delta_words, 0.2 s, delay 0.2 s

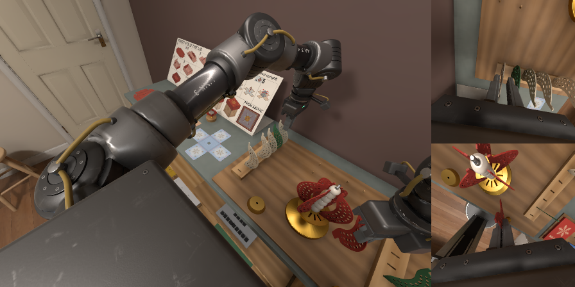R 312 387 98, 0 100 -1, 100 0 -5, 1. L 296 440 520, 0 100 0, -75 0 -67, 16. Base. Camera 593, 0 72 69, 100 0 0

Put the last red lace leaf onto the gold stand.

R left 23 down 3 away 54 cw 16 close 1 L right 0 B500500500
